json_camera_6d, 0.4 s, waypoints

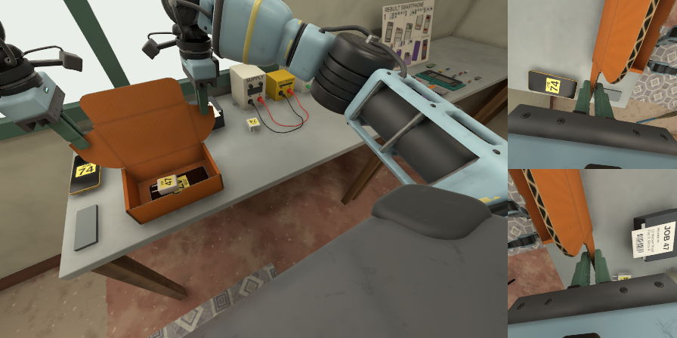R -131 -158 481, -7 68 73, -47 -67 58, 9. L -369 -60 397, 8 62 78, 47 67 -58, 9. Base. Camera 445, 0 -64 -77
{"right": {"position": [-0.131, -0.158, 0.481], "rotation": [-0.881, 0.296, -0.368, -0.467, -0.668, 0.580], "gripper": 0.009}, "left": {"position": [-0.369, -0.060, 0.397], "rotation": [0.877, -0.419, 0.237, 0.474, 0.666, -0.576], "gripper": 0.009}, "base": [0.000, 0.000, 0.000]}

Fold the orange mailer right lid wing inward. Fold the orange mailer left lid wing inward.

{"right": {"position": [-0.132, -0.146, 0.493], "rotation": [-0.881, 0.297, -0.368, -0.467, -0.670, 0.577], "gripper": 0.009}, "left": {"position": [-0.366, -0.049, 0.412], "rotation": [0.879, -0.416, 0.236, 0.471, 0.669, -0.576], "gripper": 0.009}, "base": [0.000, 0.000, 0.000]}
